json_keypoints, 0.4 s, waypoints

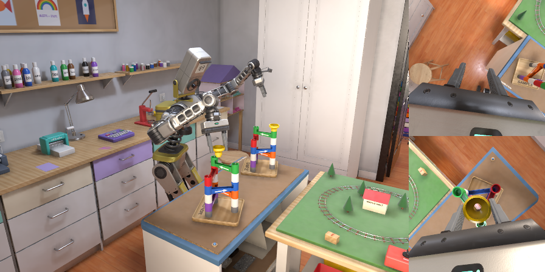R 390 -553 308, 24 -29 -93, -79 -62 -1, 55. L 481 338 382, 36 10 -93, 5 -99 -9, 50. Base. Camera 699 -1779 780, -28 91 -31, 96 28 -2
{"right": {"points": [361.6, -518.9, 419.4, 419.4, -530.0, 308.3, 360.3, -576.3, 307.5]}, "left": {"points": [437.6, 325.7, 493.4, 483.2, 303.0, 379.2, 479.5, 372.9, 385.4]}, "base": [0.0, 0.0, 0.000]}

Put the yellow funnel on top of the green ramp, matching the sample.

{"right": {"points": [384.8, -532.7, 423.1, 434.8, -543.5, 309.8, 384.0, -584.2, 309.9]}, "left": {"points": [437.3, 325.8, 493.5, 482.8, 303.0, 379.2, 479.1, 372.9, 385.4]}}
